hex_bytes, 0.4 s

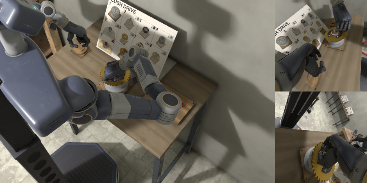R -118 1127 822, -2 98 21, -99 0 -11, 9, tips 14 29 109, 18 62 107, 6 43 74, -10 40 65, -21 39 59. L -289 1076 988, 3 96 -26, -99 1 -10, 6, tips 18 -31 106, 18 -62 108, 6 -43 74, -10 -40 66, -21 -39 60. Base. Camera 1226, 0 83 56, 100 0 0

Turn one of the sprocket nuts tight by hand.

697708844800800800EF880E8077FD8008008008008008008008008008008008008158047FD800800800EEB8008008008008008008008008008008008008008008007FB7FE800
